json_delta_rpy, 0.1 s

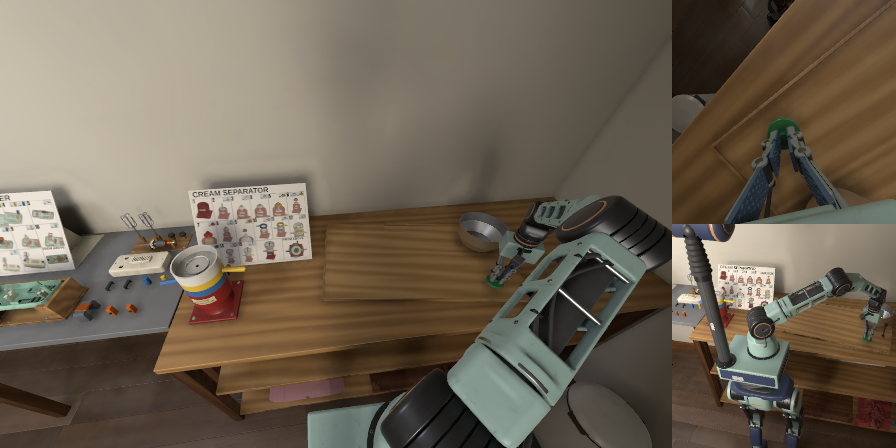R 442 -486 60, 0 0 -100, 49 87 0, 12. Base. Camera 3 126 761, 74 -8 -67, -11 -99 0

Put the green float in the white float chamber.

{"arm": {"position": {"x": 0.9, "y": 20.5, "z": 11.4}, "grip": 0.00}}
